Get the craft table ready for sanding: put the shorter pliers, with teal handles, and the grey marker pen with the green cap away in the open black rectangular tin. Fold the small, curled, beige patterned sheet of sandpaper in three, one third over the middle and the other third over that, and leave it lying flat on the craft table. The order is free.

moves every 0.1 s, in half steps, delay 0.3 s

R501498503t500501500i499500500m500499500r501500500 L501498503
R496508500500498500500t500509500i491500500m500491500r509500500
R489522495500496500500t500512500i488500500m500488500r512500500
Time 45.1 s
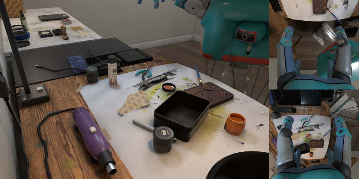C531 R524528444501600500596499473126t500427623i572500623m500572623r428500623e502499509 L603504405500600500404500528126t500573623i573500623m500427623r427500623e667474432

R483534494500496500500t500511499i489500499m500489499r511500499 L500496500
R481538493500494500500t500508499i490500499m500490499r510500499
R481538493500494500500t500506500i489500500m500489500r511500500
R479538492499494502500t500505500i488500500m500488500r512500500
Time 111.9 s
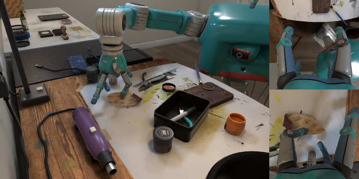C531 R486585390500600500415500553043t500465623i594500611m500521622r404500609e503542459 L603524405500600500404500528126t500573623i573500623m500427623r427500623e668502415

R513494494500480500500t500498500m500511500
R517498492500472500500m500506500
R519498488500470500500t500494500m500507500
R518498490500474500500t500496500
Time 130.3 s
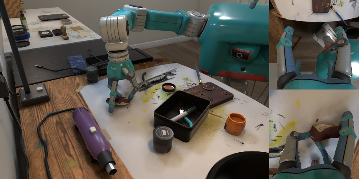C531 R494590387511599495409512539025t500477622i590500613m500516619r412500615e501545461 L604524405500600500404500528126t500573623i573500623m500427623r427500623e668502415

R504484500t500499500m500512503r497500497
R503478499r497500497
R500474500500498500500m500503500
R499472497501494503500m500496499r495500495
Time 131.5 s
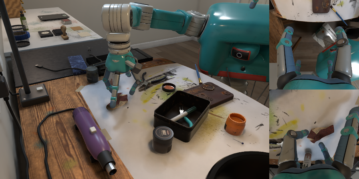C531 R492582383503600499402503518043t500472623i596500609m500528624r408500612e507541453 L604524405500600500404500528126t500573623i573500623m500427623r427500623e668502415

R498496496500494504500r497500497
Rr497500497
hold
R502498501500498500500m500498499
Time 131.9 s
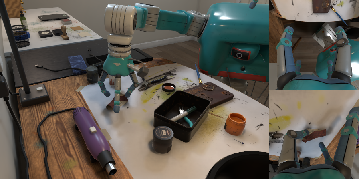C531 R490582378493600500400493497043t500472623i596500609m500528624r407500611e512541447 L604524405500600500404500528126t500573623i573500623m500427623r427500623e668502415

R502500501501490498500t500504499m500493498r497500498
R503502502499480497500t500503500m500496500r496500497
R505504503499474497500m500497499r497500497
R506504506500472500500t500505499i498500502m500493498r501500500
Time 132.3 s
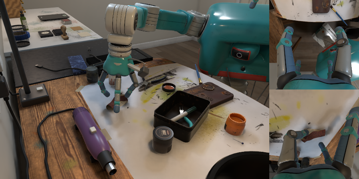C531 R490582378493600500400493495042t500472623i596500609m500527623r407500612e511541447 L604524405500600500404500528126t500573623i573500623m500427623r427500623e668502415

R507506504499470502500t500502500i500500499m500499500r499500499
R505510503499470502500t500503499i499500500m500496499r498500498
R503516502501472498500t500501501i501500499m500500502r496500496
R502518504503478495500t500501500m500499500r497500497
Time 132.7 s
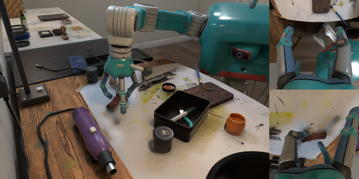C531 R490583378494600499403494478033t500476623i596500609m500522622r406500611e510542449 L603524405500600500404500528126t500573623i573500623m500427623r427500623e668502415

R502518501503488492500t500504499i502500499m500494498r498500499
R500514500503496492500t500501500i503500497m500499500r497500497
R499510502t500503499i501500499m500496499r497500498
R501510503t500505498i497500502m500492497r502500501
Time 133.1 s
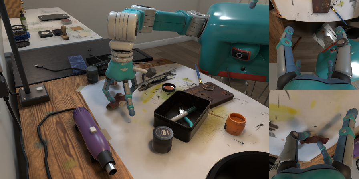C531 R491588379496600499409496458028t500478623i594500611m500520622r407500612e509544450 L603524405500600500404500528126t500573623i573500623m500427623r427500623e668502415

R501508503t500508497i495500504m500489495r505500504
R500506500i495500504r507500506
R500506500i495500504m500495498r505500503
Rt500499501i494500504m500501501r503500502
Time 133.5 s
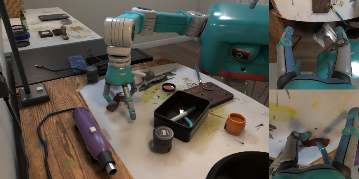C531 R491590379499600499410499457017t500483621i593500611m500513620r407500611e509545449 L604524405500600500404500528126t500573623i573500623m500427623r427500623e668502415

Rt500497503i494500504m500504503
Rt500496503i494500504m500505503r503500501
Rt500495503i497500502m500504503r501500500
Rt500496503i501500499m500503502r499500499
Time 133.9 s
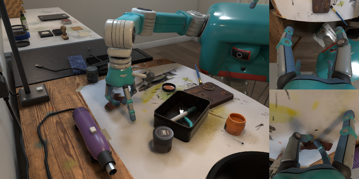C531 R492591379499600499410499457005t500489618i588500615m500507618r414500617e509546449 L604524405500600500404500528126t500573623i573500623m500427623r427500623e668502415

R497502501499500502500i504500497m500502502r496500498
R499502502495500511500t500497502m500502501
R500500500491502522500m500501501r499500499
R502498501489502529500t500498502i501500500r499500499
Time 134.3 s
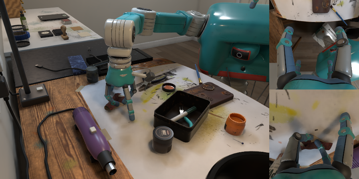C531 R492591379499600499410499457008t500488619i583500618m500510620r416500617e509546449 L604524405500600500404500528126t500573623i573500623m500427623r427500623e668502415

R502498501486500529500
R500496500486500529500t500497502i502500499m500501500r496500497
R498496499488500526500t500494502i505500496m500505501r494500495
R497496498493500515500t500493503i507500495m500507502r492500494
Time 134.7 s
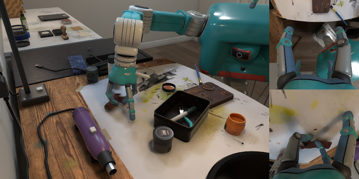C531 R492590379483598493411482458010t500488620i588500615m500512621r413500615e505544456 L604524405500600500404500528126t500573623i573500623m500427623r427500623e668502415

R494498498499500502500t500493503i507500494
R494502498504500490500t500493502m500504501
R496504500507500485500t500494502
R497506501508500484500t500494502i503500497
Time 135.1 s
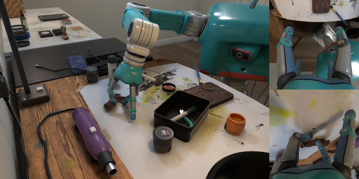C531 R491589378470594486415467460016t500486621i592500612m500515622r407500611e503543458 L604524405500600500404500528126t500573623i573500623m500427623r427500623e668502415

R497506501509500482500t500494503
R497506501510500480500t500493503
R499508502510500480500t500492504
R499508502509500482500
